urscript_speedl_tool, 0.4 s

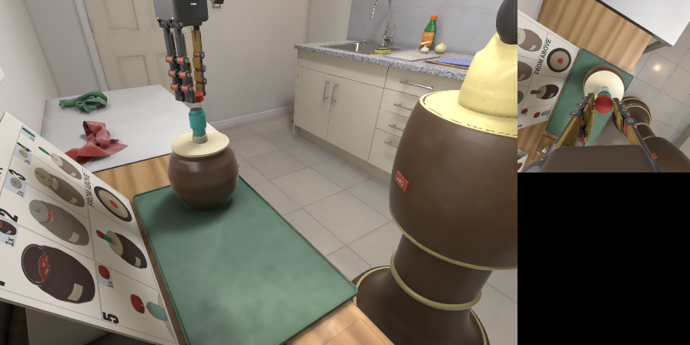R -138 151 586, 0 100 0, 47 0 88, 36. Camera 431, 0 52 85, 100 1 0

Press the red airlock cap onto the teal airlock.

speedl(in_tool([0.002, 0.004, 0.051, 0.00, 0.00, 0.00]), a=5)
rq_move(201)
